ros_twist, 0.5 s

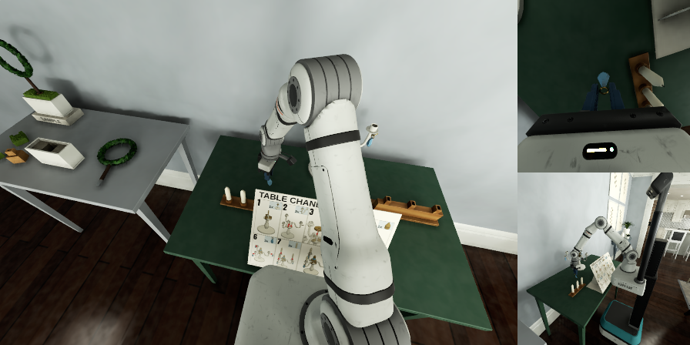R 536 249 867, 1 1 -100, -97 24 -1, 20. Base. Head 13 52. Camera -2 167 1570, 60 14 -78, 23 -97 0

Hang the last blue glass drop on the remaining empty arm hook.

twist: {linear: {x: -0.038, y: -0.131, z: 0.164}, angular: {x: 0.00, y: 0.01, z: -1.00}}
gripper: {position: 0.018}
cmd_vel: {linear: {x: 0.000, y: 0.000}, angular: {z: 0.000}}
head: {pan: 0.00, tilt: 0.00}
